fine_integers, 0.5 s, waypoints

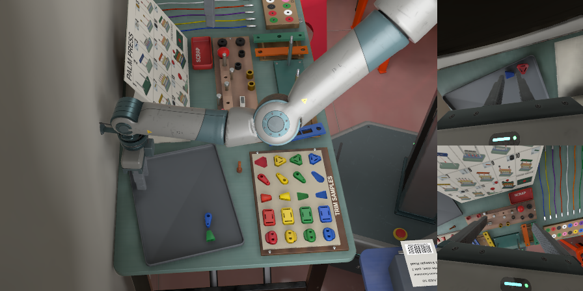R 596 85 977, 0 0 -100, 0 -100 0, 128. L 654 552 755, 0 0 -100, 27 -96 0, 33. Camera 170 1288 2029, 21 -57 -80, -95 -32 -2
59629,8542,97718,31396,-8,-28,12800,65425,55224,75457,31097,4339,-23,3294

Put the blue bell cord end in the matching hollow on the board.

59661,8530,97686,31405,-18,-28,12800,65444,55183,74183,31112,4349,24,3294
